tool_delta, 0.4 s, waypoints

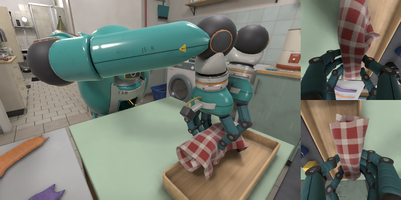R 149 223 298, 18 97 14, -61 0 79, 42, tips 0 -33 145, 12 27 146, -12 26 146. L 189 225 334, -19 97 -14, 61 1 -79, 42, tips 0 32 145, 12 -28 147, -12 -26 146. Base. Camera 1118, 0 38 93, 100 -1 0

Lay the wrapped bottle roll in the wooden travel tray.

R510472535501500499486t500534486i500475491m500475491 L506530535500500500485t500467487i500529490m500526490 B500500500
